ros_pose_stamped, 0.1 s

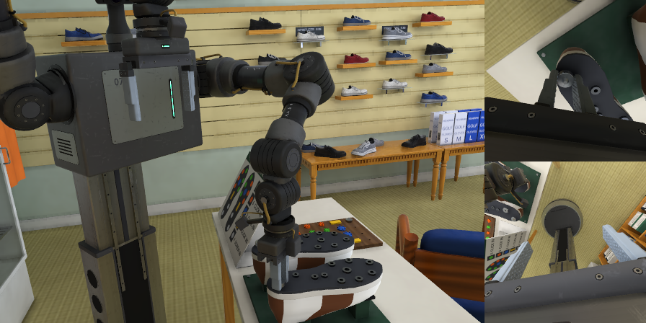R 366 -125 1356, 0 0 -100, 0 -100 0, 110. L 485 52 952, 0 0 -100, -14 99 0, 23. Base. Camera 908 -529 1442, -64 72 -28, 76 65 -5
right_pose: {position: {x: 0.3655, y: -0.1254, z: 1.3557}, orientation: {x: -1.000, y: 0.000, z: 0.000, w: 0.000}}
right_gripper: {position: 0.1100}
left_pose: {position: {x: 0.4852, y: 0.0517, z: 0.9524}, orientation: {x: -0.071, y: 0.997, z: 0.000, w: 0.001}}
left_gripper: {position: 0.0234}
base: {forward: 0.0000, left: 0.0000, turn_left: 0.000}

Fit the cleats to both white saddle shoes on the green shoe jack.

right_pose: {position: {x: 0.3658, y: -0.1250, z: 1.3554}, orientation: {x: -1.000, y: 0.000, z: 0.000, w: 0.000}}
left_pose: {position: {x: 0.4853, y: 0.0517, z: 0.9523}, orientation: {x: 0.176, y: 0.984, z: 0.000, w: 0.001}}
left_gripper: {position: 0.0004}
